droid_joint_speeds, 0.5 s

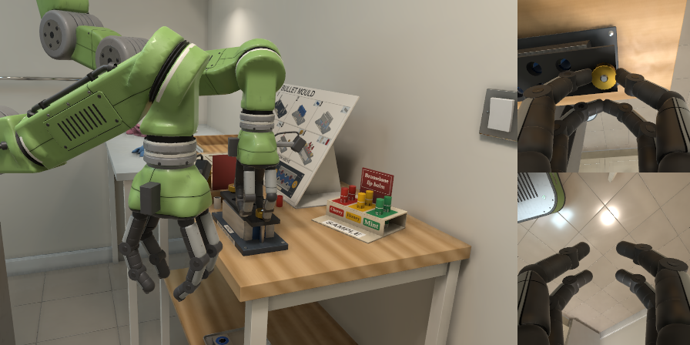R joints 11 19 -5 103 108 161 110, 495 -276 74, 0 0 -100, 98 -21 0, 28, tips 18 -22 147, 18 22 147, -18 22 147, -18 -22 147. L joints -24 18 44 35 139 120 -85, 563 -18 75, 0 0 -100, 36 -93 0, 19, tips 20 17 146, 18 -18 146, -18 -5 142, -18 5 142. Torso joints 825. Base. Camera 649 -741 346, -11 96 -26, 99 12 4

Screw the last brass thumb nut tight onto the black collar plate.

[0.00, 0.00, 0.00, 0.00, 0.00, 0.00, 0.00, 0.77, 0.000, 0.000, 0.000, 0.000, 0.000, 0.000, 0.000, 0.000, 0.000, 0.000, 0.000, 0.000, 0.00, -0.03, 0.04, -0.02, 0.00, -0.02, -0.29, 0.96, 0.000, 0.000, 0.000, 0.000, 0.000, 0.000, 0.000, 0.000, 0.000, 0.000, 0.000, 0.000, 0.000, 0.000, 0.000, 0.000]
